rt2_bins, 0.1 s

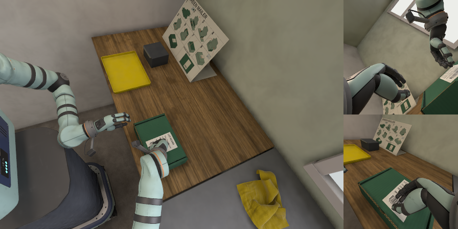R 489 -71 881, -24 42 -87, 95 26 -14, 13, tips 12 27 105, 18 52 105, 4 52 105. L 424 52 913, 86 2 -51, -51 -4 -86, 16, tips 13 -25 104, 18 -54 105, 4 -54 105. Base. Camera 365 -293 1557, 32 41 -85, 90 -42 14

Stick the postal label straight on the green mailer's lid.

0 126 128 123 128 128 128 215 128 128 128 128 128 128 128 128 128 128 128 128 128 128 128 203 128 128 128 128 128 128 128 128 128 128 128 128
